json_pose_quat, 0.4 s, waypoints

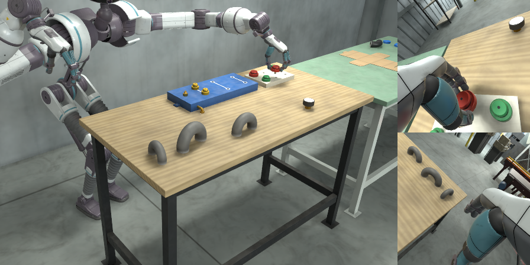R 461 -518 1129, 0 0 -100, 100 0 0, 119, tips 21 -14 152, 30 130 154, 6 130 155. L 847 547 934, -1 0 -100, -97 -26 1, 44, tips 21 -25 153, 34 -90 154, 9 -89 154. Base. Camera 1590 -1395 1640, -47 74 -48, 84 54 2
{"right": {"position": [0.461, -0.518, 1.129], "rotation": [0.000, 0.707, 0.707, 0.000], "gripper": 0.119, "thumb": [0.021, -0.014, 0.152], "index": [0.030, 0.130, 0.154], "middle": [0.006, 0.130, 0.155]}, "left": {"position": [0.847, 0.547, 0.934], "rotation": [0.002, 0.793, -0.609, -0.003], "gripper": 0.044, "thumb": [0.021, -0.025, 0.153], "index": [0.034, -0.090, 0.154], "middle": [0.009, -0.089, 0.154]}, "base": [0.000, 0.000, 0.000]}

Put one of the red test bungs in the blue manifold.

{"right": {"position": [0.461, -0.519, 1.129]}, "left": {"position": [0.798, 0.405, 0.952], "rotation": [0.003, 0.793, -0.609, -0.003], "gripper": 0.029, "thumb": [0.022, -0.042, 0.150], "index": [0.033, -0.082, 0.153], "middle": [0.009, -0.082, 0.152]}}
